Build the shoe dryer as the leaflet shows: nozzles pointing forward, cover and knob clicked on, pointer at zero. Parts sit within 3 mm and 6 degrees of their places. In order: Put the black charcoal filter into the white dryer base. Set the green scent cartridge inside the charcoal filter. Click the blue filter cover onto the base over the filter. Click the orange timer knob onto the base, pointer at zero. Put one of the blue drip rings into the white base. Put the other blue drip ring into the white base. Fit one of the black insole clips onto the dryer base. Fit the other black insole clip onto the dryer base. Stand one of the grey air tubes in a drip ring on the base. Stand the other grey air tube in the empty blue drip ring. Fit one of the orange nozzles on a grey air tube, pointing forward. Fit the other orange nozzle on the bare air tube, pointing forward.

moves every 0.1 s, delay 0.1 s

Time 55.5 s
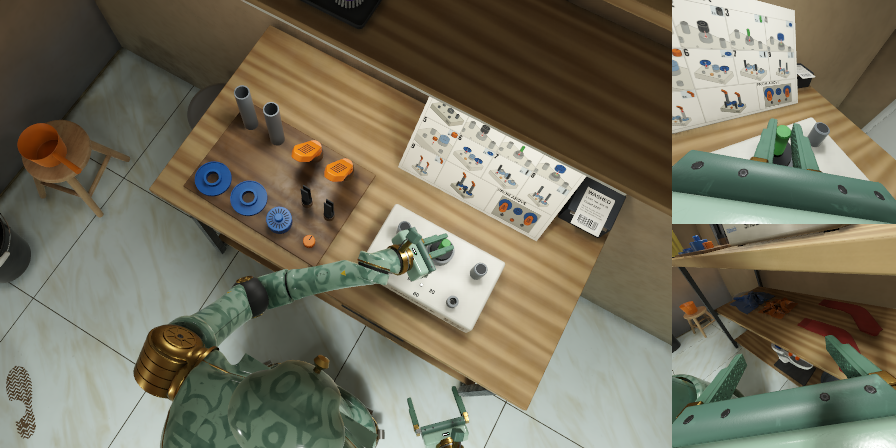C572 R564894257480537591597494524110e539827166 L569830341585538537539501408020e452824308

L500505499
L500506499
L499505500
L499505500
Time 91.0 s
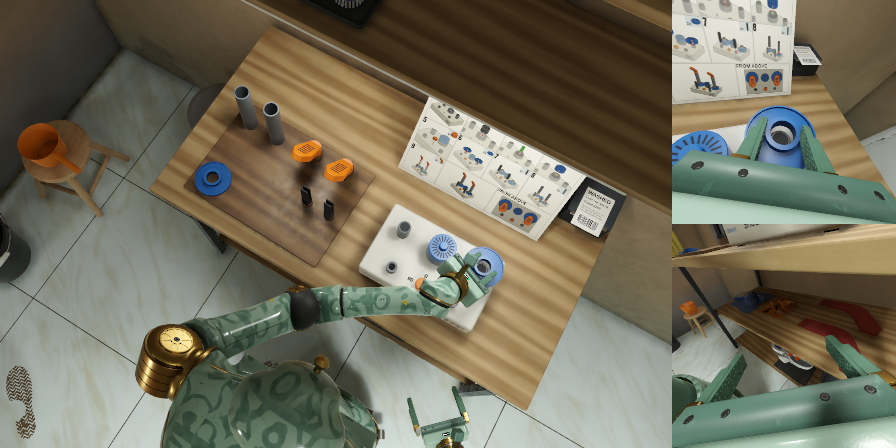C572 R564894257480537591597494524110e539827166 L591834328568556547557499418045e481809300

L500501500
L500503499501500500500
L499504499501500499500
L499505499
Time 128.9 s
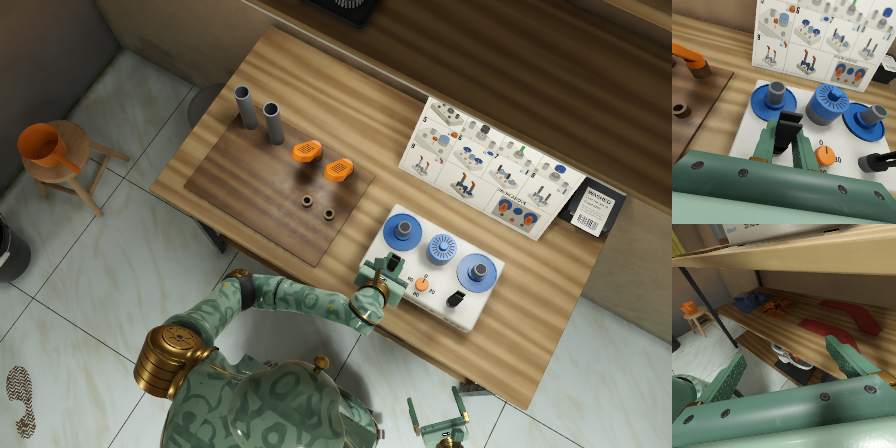C572 R564894257480537591597494524110e539827166 L538838333542559569585500448021e446823312

L500504500
L500504500
L500504500
L500500500
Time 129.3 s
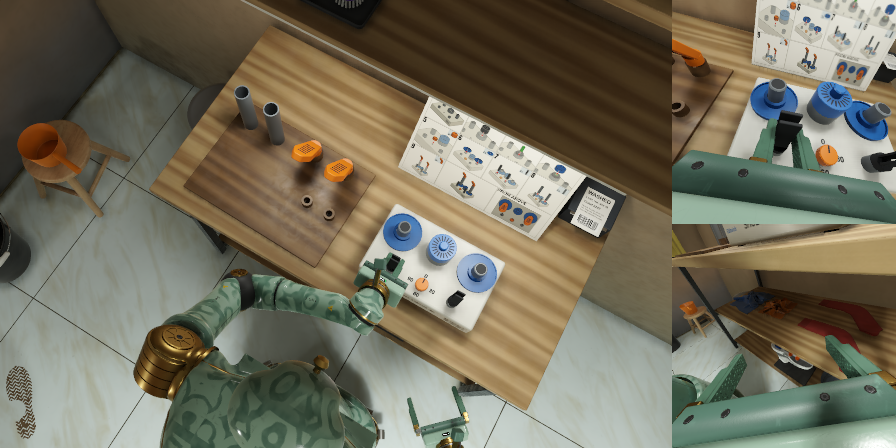C572 R564894257480537591597494524110e539827166 L538840333542559569585500448021e446823312

hold
hold
hold
hold
hold
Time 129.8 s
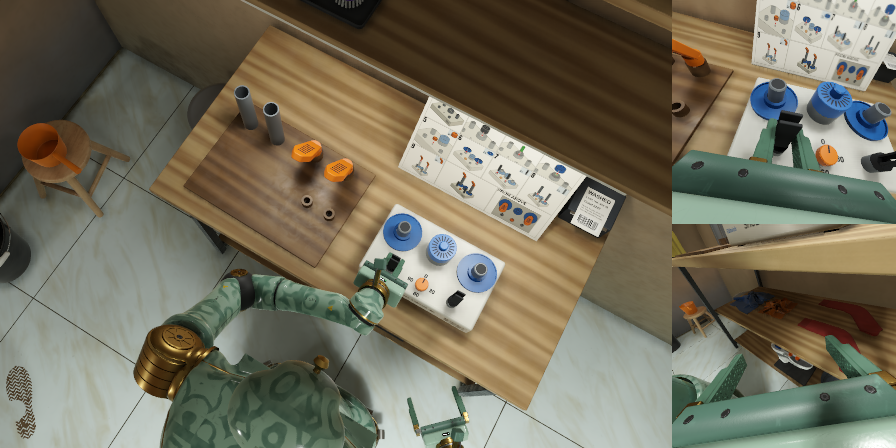C572 R564894257480537591597494524110e539827166 L538840333542559569585500448021e446823312

L500500500500500500516
hold
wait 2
L500499499
L497494495
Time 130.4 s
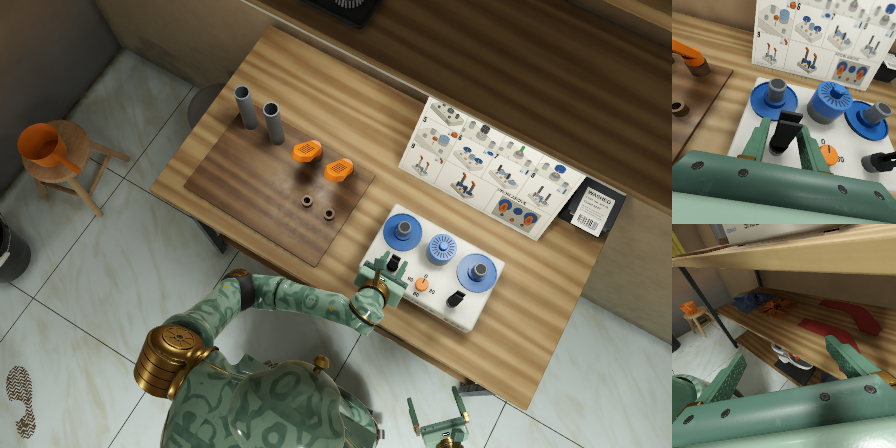C572 R564894257480537591597494524110e539827166 L538840333542559569585500448037e446823312

L493487488
L490478485
L489471486500499500500
L488465500
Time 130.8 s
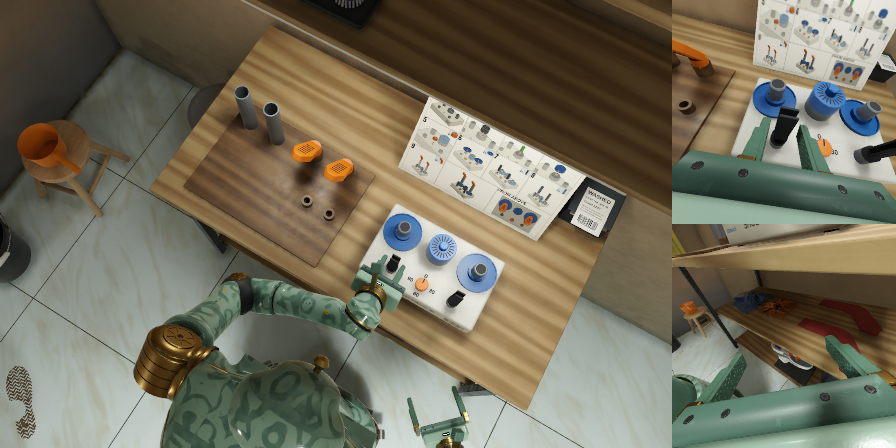C572 R564894257480537591597494524110e539827166 L536835329542559569585500447037e445825310

L487460518500498500504
L483462533501498499500
L479470540501498499504
L473479544501498500500
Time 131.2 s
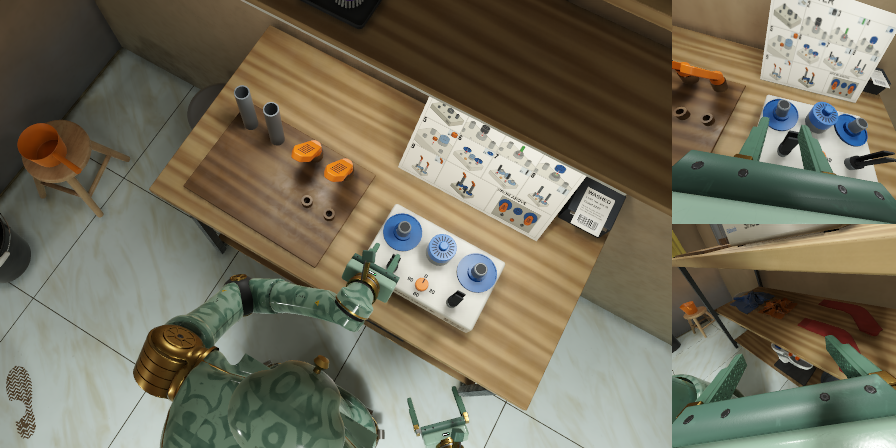C572 R564894257480537591597494524110e539827166 L529818337542559570586499449046e444823313

L469486545502498500504
L467493544502498499500
L464497543501498499505
L463501541501498500500
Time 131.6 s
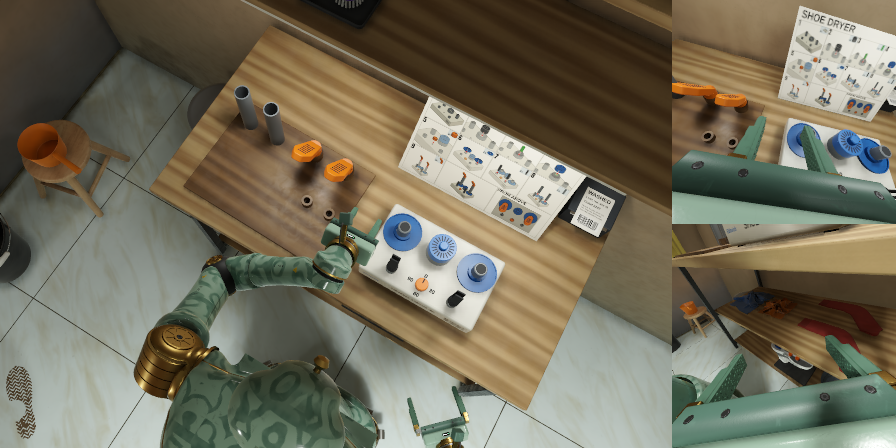C572 R564894257480537591597494524110e539827166 L518813354540557572587500451049e433819321

L462503540501497500504
L461506540501497499500
L460508539501498499504
L460509538502498500500
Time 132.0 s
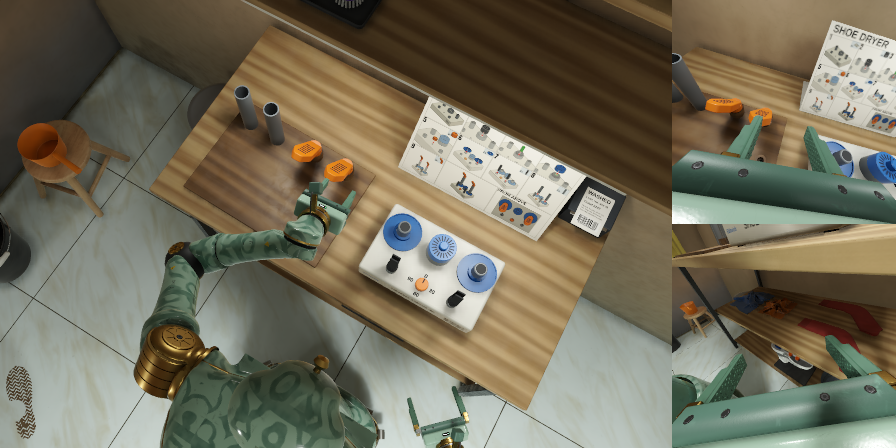C572 R564894257480537591597494524110e539827166 L502815372538556574589499455058e414812326

L460510537502498500504
L460512537501498499500
L460512536501498499500
L460513536501498500500
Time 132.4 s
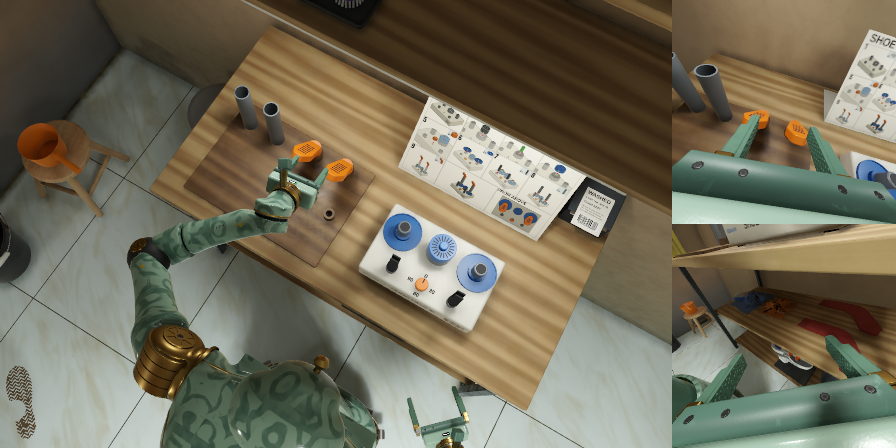C572 R564894257480537591597494524110e539827166 L485820389536554576590500457066e397804326

L461513536501498500500
L462514537501498499500
L463516538501498499500
L469516538501498500500
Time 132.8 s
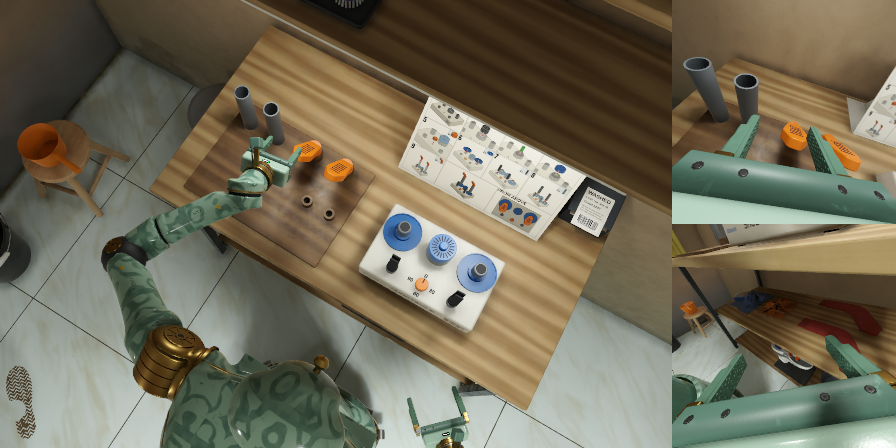C572 R564894257480537591597494524110e539827166 L469826405534553577592499460066e387798325

L478516536
L488515528501499500500
L496512519
L501508510
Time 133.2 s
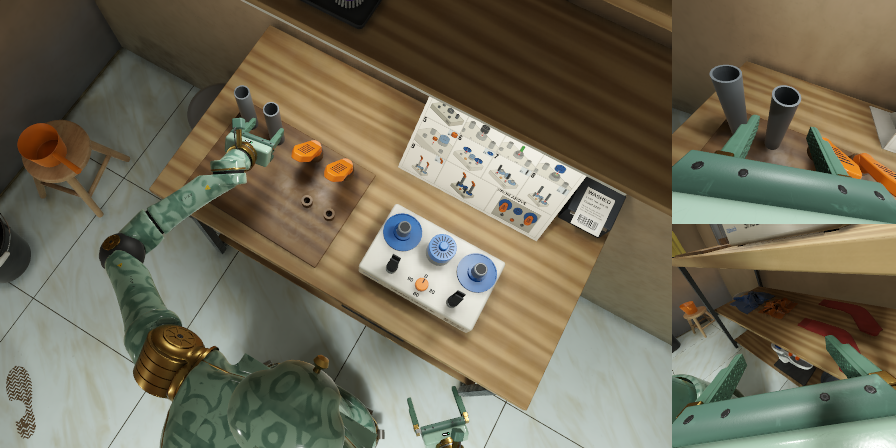C572 R564894257480537591597494524110e539827166 L459833420533552579592500462066e388797327

L502503505
L501501501
L500500500
hold
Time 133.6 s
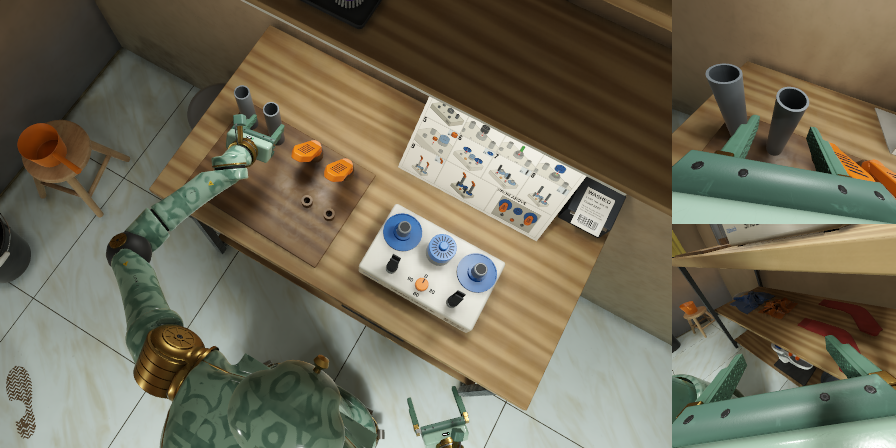C572 R564894257480537591597494524110e539827166 L459835423533552579592500462066e390798327

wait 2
L503503506
L506507512
L507510514
L507510514
